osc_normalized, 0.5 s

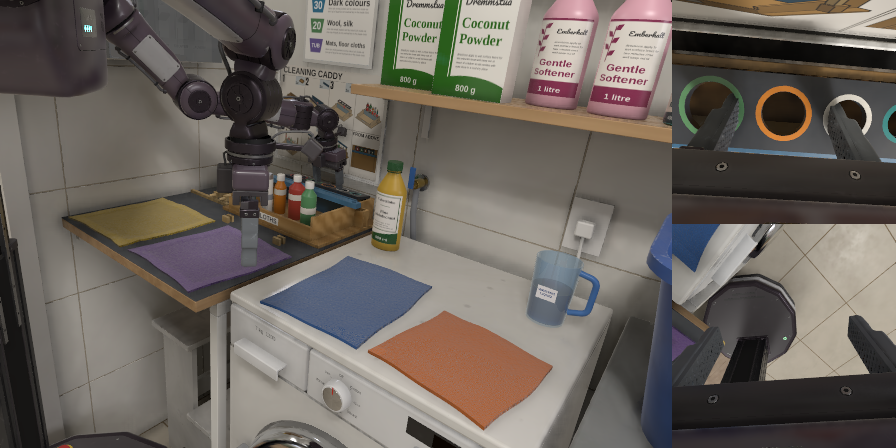R 385 -221 1044, 0 0 -100, 0 -100 0, 110. L 638 462 934, 16 13 -98, 64 -77 0, 73. Base. Camera 367 -879 1321, 21 91 -35, 98 -19 8

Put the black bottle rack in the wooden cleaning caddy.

[-0.004, -0.001, 0.001, 0.000, 0.000, 0.000, -1.00, -0.005, -0.003, -0.014, 0.000, 0.000, 0.000, -0.22, 0.000, 0.000, 0.000]
